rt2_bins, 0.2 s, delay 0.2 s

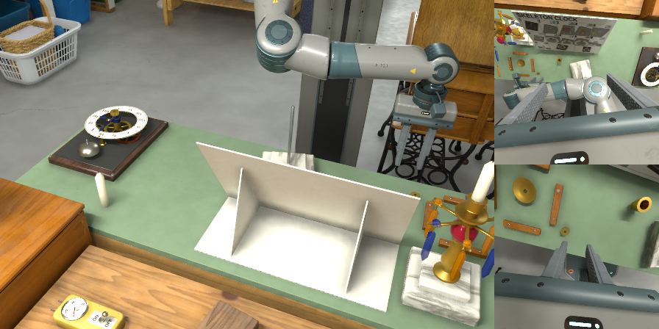R 414 178 101, -1 -1 -100, -10 -100 1, 40. L 513 -97 534, 0 0 -100, 0 -100 0, 128. Base. Camera 1381 -69 788, -78 -12 -61, -17 99 1

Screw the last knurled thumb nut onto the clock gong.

0 129 131 116 129 128 139 176 128 128 128 128 128 128 0 128 128 128
